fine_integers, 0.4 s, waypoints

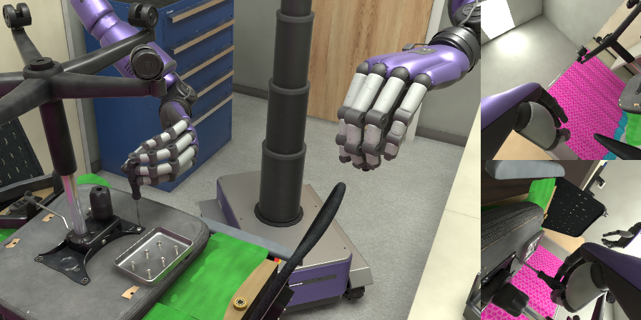R 540 -610 912, 56 -83 -5, 83 56 -1, 26, tips 27 56 217, 37 108 219, 7 109 219, -22 105 212, -48 108 191. L 949 -259 1140, 31 -46 -83, -19 83 -53, 16, tips 26 -61 217, 37 -103 219, 7 -103 219, -22 -104 213, -49 -108 191. Camera 1647 -705 1605, -81 26 -52, 29 96 2
54022,-61047,91212,7793,14783,-7583,2594,2683,5638,21748,3730,10845,21907,724,10859,21892,-2192,10451,21239,-4840,10805,19075,94902,-25879,114014,-3983,27601,-7562,1593,2631,-6064,21725,3712,-10274,21932,743,-10280,21935,-2212,-10409,21290,-4852,-10791,19118

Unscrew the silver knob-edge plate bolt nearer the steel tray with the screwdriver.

53905,-61446,91258,5351,15563,-5188,1128,2893,8200,20959,3632,9151,21350,718,9853,21503,-2193,10455,21244,-4844,10806,19078,94988,-25867,113959,-3989,27596,-7560,1607,2631,-6063,21726,3714,-10275,21934,744,-10297,21887,-2211,-10452,21259,-4847,-10787,19115
